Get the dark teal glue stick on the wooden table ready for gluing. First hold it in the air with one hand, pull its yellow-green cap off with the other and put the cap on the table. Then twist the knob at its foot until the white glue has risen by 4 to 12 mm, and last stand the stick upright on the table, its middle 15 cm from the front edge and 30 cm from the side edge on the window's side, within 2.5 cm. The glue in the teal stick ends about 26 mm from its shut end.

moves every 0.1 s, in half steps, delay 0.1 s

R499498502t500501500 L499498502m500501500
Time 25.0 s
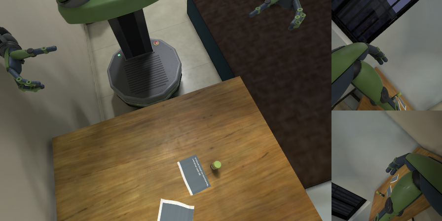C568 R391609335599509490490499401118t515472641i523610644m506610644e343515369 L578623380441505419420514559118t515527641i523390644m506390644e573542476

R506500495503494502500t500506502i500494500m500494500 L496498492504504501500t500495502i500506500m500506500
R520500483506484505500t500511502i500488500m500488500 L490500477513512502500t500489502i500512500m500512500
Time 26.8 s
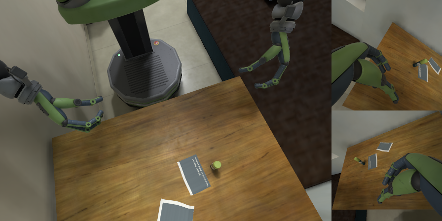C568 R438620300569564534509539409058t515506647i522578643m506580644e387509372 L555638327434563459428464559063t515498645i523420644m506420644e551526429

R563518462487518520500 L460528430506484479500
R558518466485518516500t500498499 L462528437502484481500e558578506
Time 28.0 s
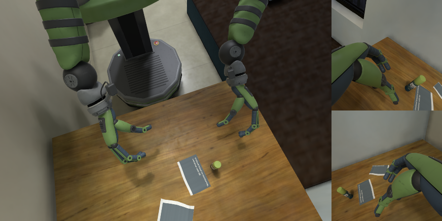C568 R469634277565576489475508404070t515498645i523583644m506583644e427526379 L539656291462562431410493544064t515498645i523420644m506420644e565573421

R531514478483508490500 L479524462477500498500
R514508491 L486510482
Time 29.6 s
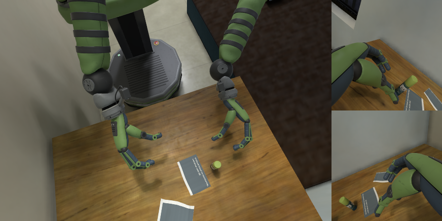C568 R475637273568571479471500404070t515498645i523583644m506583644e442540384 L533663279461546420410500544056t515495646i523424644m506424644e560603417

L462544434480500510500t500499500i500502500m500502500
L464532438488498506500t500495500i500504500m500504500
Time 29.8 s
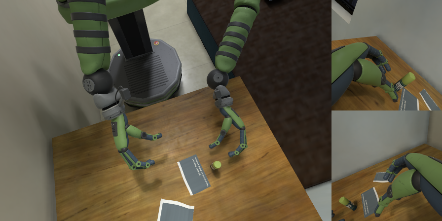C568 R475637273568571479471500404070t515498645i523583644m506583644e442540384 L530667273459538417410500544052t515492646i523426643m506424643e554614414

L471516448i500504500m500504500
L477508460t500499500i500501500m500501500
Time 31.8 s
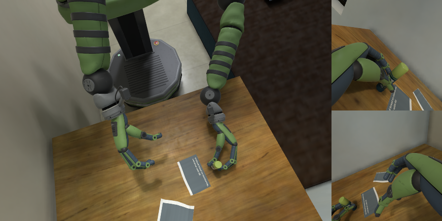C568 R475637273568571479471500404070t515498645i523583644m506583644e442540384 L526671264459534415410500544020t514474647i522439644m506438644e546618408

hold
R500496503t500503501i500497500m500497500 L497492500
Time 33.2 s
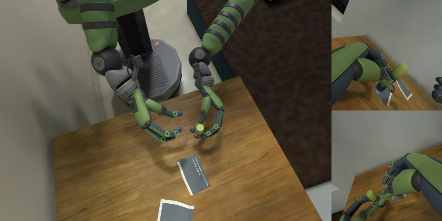C568 R495624291578562493491500400041t515514647i523569643m506570644e443531394 L509645291452534419414500551020t514474647i524439644m506438644e565600424

L496496505499502502500
hold
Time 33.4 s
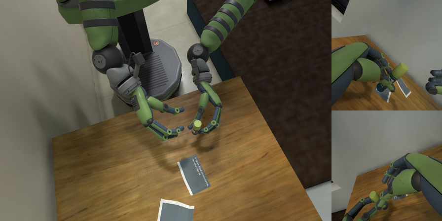C568 R495623292578562493492500400045t515511646i523571644m506571644e443531394 L509645292452534420414500552020t515474647i524439644m506439644e566600424

hold
R511508498502498501500t500501500
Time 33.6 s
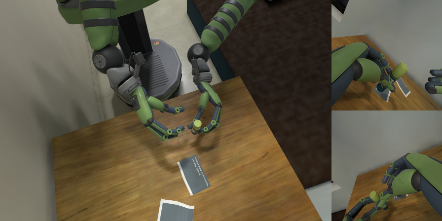C568 R495623292578562493492500400045t515511646i523571644m506571644e443531394 L509645292451534420415500552020t515474648i524439644m506439644e566600424

R527516498502498504500t500505501i500498500m500499500
R542528497502498507500t500501500i500499500
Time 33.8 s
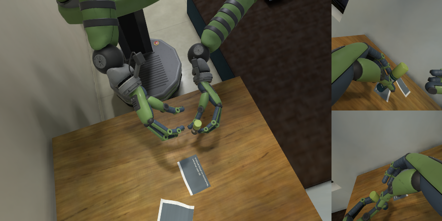C568 R496623292578562494492500400045t515511646i523571644m506571644e443531394 L509644292451534420415500552020t515474648i524439644m506439644e566600424

R548530499t500505501i500497500m500498500
R546532499501500506500t500498499i500500501m500499500
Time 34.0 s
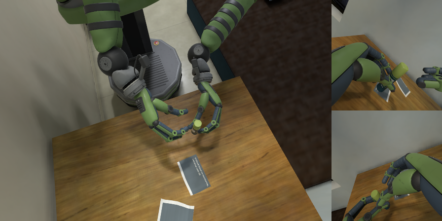C568 R500627292577564495493501400042t515513647i523570644m506570644e444534393 L509645292451534420415500552020t515474648i524439644m506439644e566600424

R537528498i500501500
R528524499i500501500
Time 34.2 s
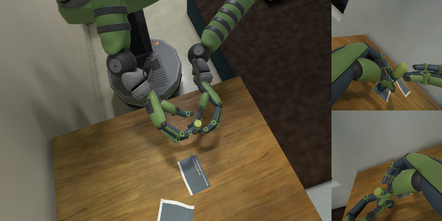C568 R505630291576565495493501400041t515513646i523569644m506569644e446537393 L509645292451534420415500552020t515474648i524439644m506439644e566600424

R520518500t500499500
R512510501
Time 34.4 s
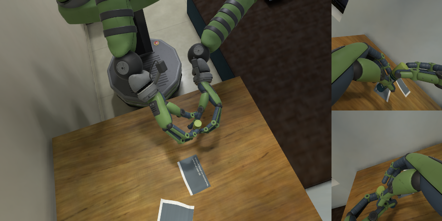C568 R507632291575566495493501400041t515513646i523570644m506569644e447540392 L509645292451534420415500552020t515474648i524439644m506439644e566600424

hold
hold
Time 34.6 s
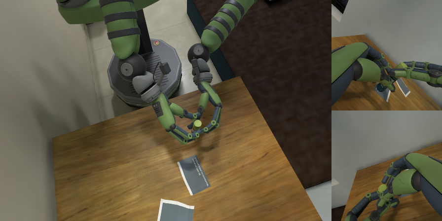C568 R508633291575566495493501400042t515512646i523570644m506569644e447540392 L509645292451534420415500552020t515474648i524439644m506439644e566600424

Rt500503500i500497500m500497500
Rt500505500i500495500m500495500
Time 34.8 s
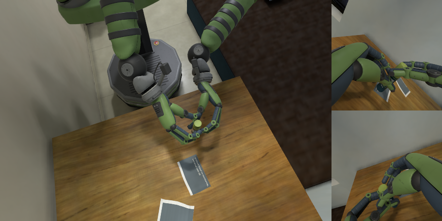C568 R508633291575566495493501400041t515513646i523569644m506569644e448540392 L509644292451534420415500552020t515474648i524439644m506439644e566600424

Rt500505500i500495500m500495500
Rt500505500i500495500m500495500
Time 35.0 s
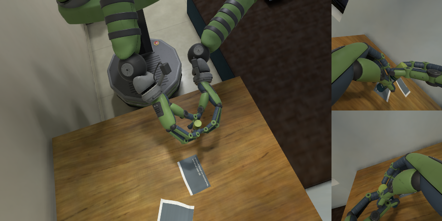C568 R508633291575566495493501400033t515517647i523565644m506565644e448540392 L509645292451534420415500552020t515474648i524439644m506439644e566600424

Rt500505500i500495500m500495500
Rt500505500i500495500m500495500
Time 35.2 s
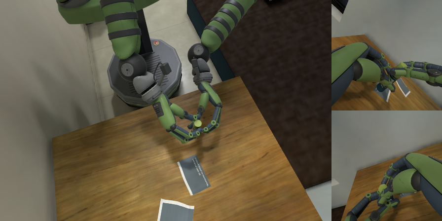C568 R508633291575566495493501400029t515519647i523563644m506563644e448540393 L509645292451534420415500552020t515474648i524439644m506439644e566600424

Rt499500500i500498500m500501500
Rt500510500i499494497m500497498
Rt501522500i498488495m500493497
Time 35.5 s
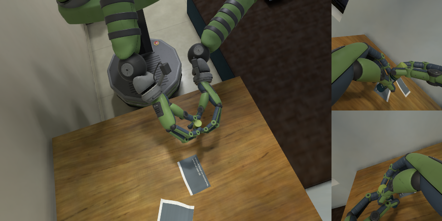C568 R508633291575566495493501400026t515520647i523561644m506562644e448540393 L509645292451534420415500552020t515474648i524439644m506439644e566600424

Rt502531498i497483493m500490496
Rt503528498i497482493m500490496
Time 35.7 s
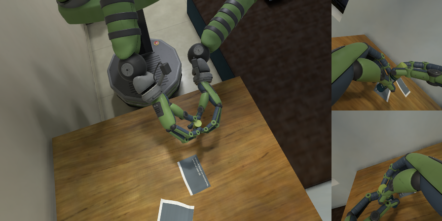C568 R508633291575566495493501400022t514524647i523561644m506562643e448540393 L509645292451534420415500552020t516474648i524439644m506439644e566600424

R499494502t503527497i497480492m500488495
R499488502
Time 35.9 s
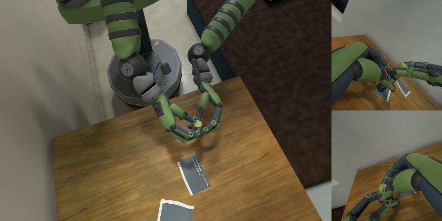C568 R508633291575566495493501400020t514527647i523561644m506562643e448541393 L509645292451534420415500552020t516474648i524439644m506439644e566600424

R499482502t504526497
R499476502 L497498500
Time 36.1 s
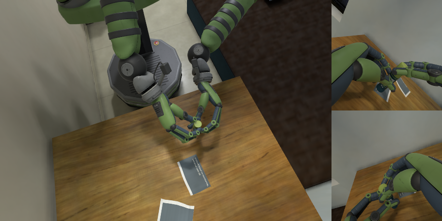C568 R508632291575566495493501400020t513526647i523561644m506562644e447540393 L509644292451534420415500552020t516474648i524439644m506439644e566600424

R499472502
R499466502 Lt501469496m500511495
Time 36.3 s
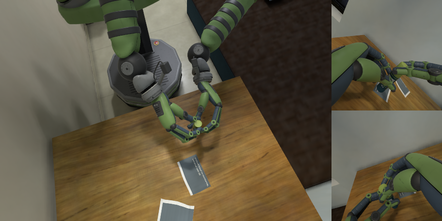C568 R508631291575566495493501400020t513527647i523561644m506562644e447539393 L508643292451533420415500552020t517474648i524439644m506439644e566600424

R499460502
R496462502
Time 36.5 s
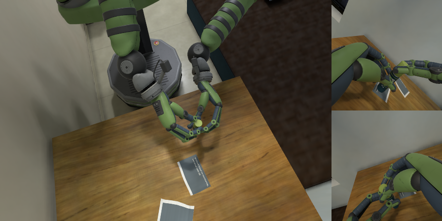C568 R509628291575565495493500400020t514527647i523561644m507561644e446536393 L509644292451534420415500552020t516474648i524439644m506439644e566600424

R499460502e476468492
R499456502e473466492
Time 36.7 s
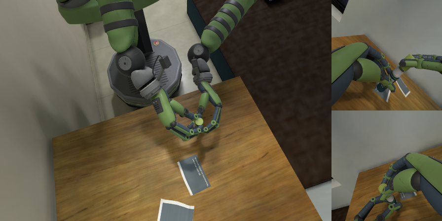C568 R509625291576565495493501400020t514527647i523561644m507561644e444534393 L509644291451534420415500552020t515474647i524439644m506439644e566600424

R497466500e479476492
R497482500e491490496
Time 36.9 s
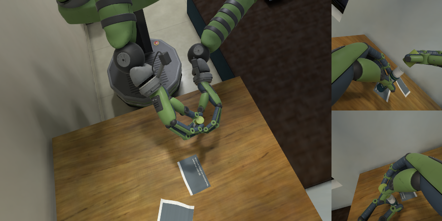C568 R509621291576565495493501400020t514527647i523561644m507561644e442531393 L508644291451534420415500552020t515474647i524439644m506439644e566600424

hold
Rt504526498
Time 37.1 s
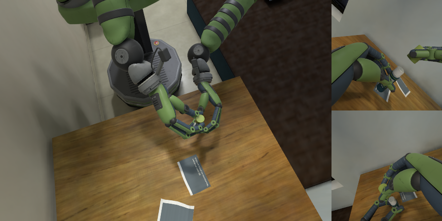C568 R509620291575565495493501400020t514527647i523561644m507561644e441530393 L508644292451534420415500552020t515474647i524439644m506439644e566600424

hold
R492498501t504524498i498481493m499489496
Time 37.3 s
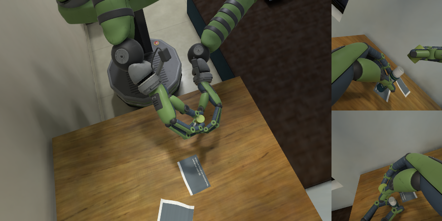C568 R509620291575566495493501400020t515527647i523561644m507561644e442530393 L509644291451534420415500552020t515474647i524439644m506439644e566600424

R471498496t503521499i498483494m499490497
R442500487t503518499i498484494m499491497
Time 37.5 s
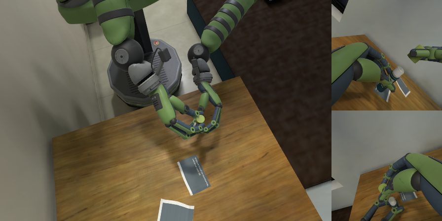C568 R509620291575566495493501400019t516527647i524562644m506561644e441530392 L509644292451534420415500552020t515474647i524439644m506439644e566600424

R414512478500496500500t502517499i498485494
R400530473501492498500t502516499i497484494m500492496
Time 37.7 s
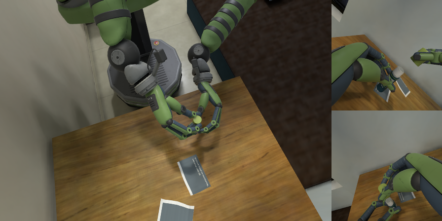C568 R503620289575566495493501400020t516526647i524562644m506561644e439529391 L509644292451534420415500552020t515474647i524439644m506439644e566600424

R403556472501486498500t501515499
R412580474500484497500i498485495m500493497
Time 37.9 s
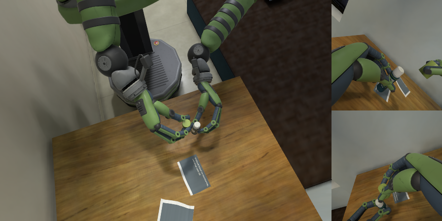C568 R495623287576565497496501400020t517526647i523562644m506560644e437530386 L508644292451534420415500552020t515474647i524439644m506439644e566600424

R428596479500480497500t501515500
R438604483500480497500i498486495m500494498
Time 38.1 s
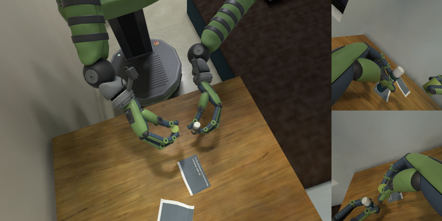C568 R488631285576565501501501400020t516525647i523561645m506560644e435536379 L508644291451534420415500552020t515474647i524439644m506439644e566600424

R445608484500478497500
R446612485500478497500
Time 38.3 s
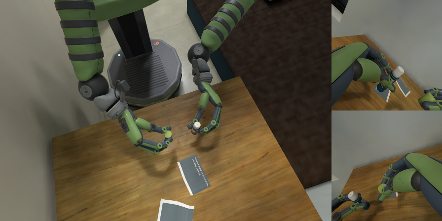C568 R484637284576564505506501400020t516525647i523561645m506560644e435539376 L509644291451534420415500552020t515474647i524439644m506439644e566600424

R449610484500480497500t500515499
R452606487500482497500
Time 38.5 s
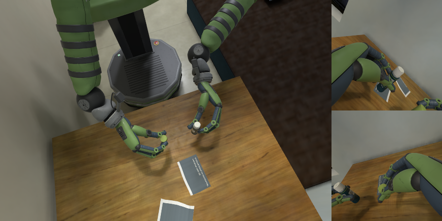C568 R478650282576564511514501401020t516525647i523561645m506560644e431551366 L509644292451534420415500552020t515474647i524439644m506439644e566600424

R460598490498484499500
R469590492498488499500e480592460
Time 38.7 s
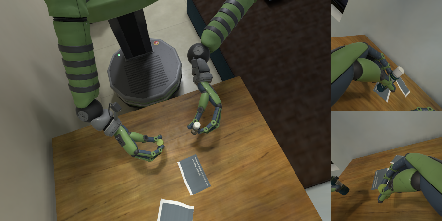C568 R474659281576563515519501402020t515525647i523561645m506560644e428559361 L508644291451534420415500552020t515474647i524439644m506439644e566600424

R482576497500492500500
R490564500
